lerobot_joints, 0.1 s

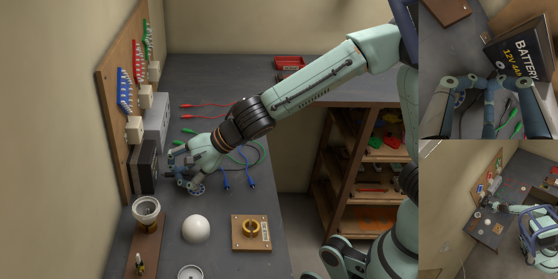R joints -44 5 108 -51 17 109, 478 383 876, 58 40 -71, 78 -51 35, 1, tips 0 -10 133, 5 3 130, -8 6 133. Torso joints 24. Base. Camera 11 797 1452, 52 -60 -60, -76 -65 0
{"j1.pos": -44.3, "j2.pos": 5.3, "j3.pos": 107.9, "j4.pos": -50.8, "j5.pos": 17.2, "j6.pos": 109.0, "grip.pos": 1, "thumb_x.pos": 0.0, "thumb_y.pos": -9.6, "thumb_z.pos": 132.5, "index_x.pos": 4.9, "index_y.pos": 2.6, "index_z.pos": 130.0, "middle_x.pos": -7.8, "middle_y.pos": 6.4, "middle_z.pos": 132.9, "t1.pos": 23.8, "forward.pos": 0.0, "left.pos": 0.0, "turn_left.pos": 0.0}

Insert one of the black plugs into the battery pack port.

{"j1.pos": -44.9, "j2.pos": 5.8, "j3.pos": 107.4, "j4.pos": -54.2, "j5.pos": 18.0, "j6.pos": 112.9, "grip.pos": 0, "thumb_x.pos": 0.0, "thumb_y.pos": -0.8, "thumb_z.pos": 126.3, "index_x.pos": -3.9, "index_y.pos": -2.2, "index_z.pos": 123.1, "middle_x.pos": 4.2, "middle_y.pos": -2.7, "middle_z.pos": 121.8, "t1.pos": 23.8, "forward.pos": -0.1, "left.pos": 0.1, "turn_left.pos": 0.0}
